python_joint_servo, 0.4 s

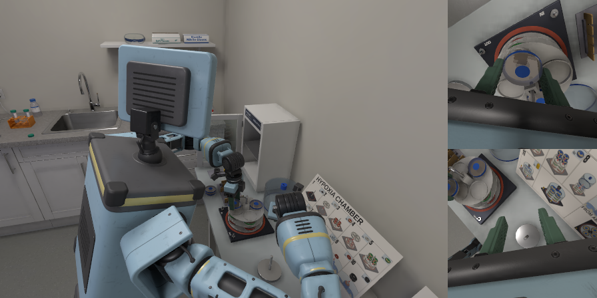R joints 124 72 -97 132 -94 60 23, 440 -228 233, 43 38 -82, 65 -76 -2, 50. L joints 102 23 -86 110 82 -89 31, 418 36 122, 4 -7 -100, 82 57 -1, 58. Torso joints 465. Base. Camera -72 -628 850, 47 74 -49, 85 -53 2
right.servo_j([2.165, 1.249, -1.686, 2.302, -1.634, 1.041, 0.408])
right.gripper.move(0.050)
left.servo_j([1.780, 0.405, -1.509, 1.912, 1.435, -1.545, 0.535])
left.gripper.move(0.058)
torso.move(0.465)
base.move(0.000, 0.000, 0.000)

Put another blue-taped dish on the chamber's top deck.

right.servo_j([2.165, 1.250, -1.686, 2.301, -1.633, 1.040, 0.407])
left.servo_j([1.775, 0.388, -1.510, 1.898, 1.427, -1.541, 0.538])
left.gripper.move(0.053)
